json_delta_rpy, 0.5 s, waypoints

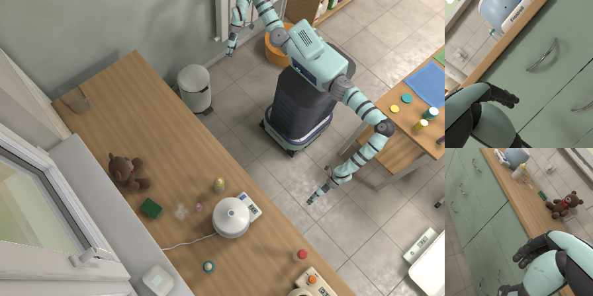R 416 -312 409, 0 0 -100, 92 40 0, 36, tips 13 15 104, 17 64 105, 3 64 106. L 575 526 148, 31 0 -95, -95 0 -31, 81, tips 13 10 103, 17 -88 105, 4 -90 106. Base. Camera 1198 546 1883, -24 -29 -93, -76 65 -1

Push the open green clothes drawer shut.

{"done": true}
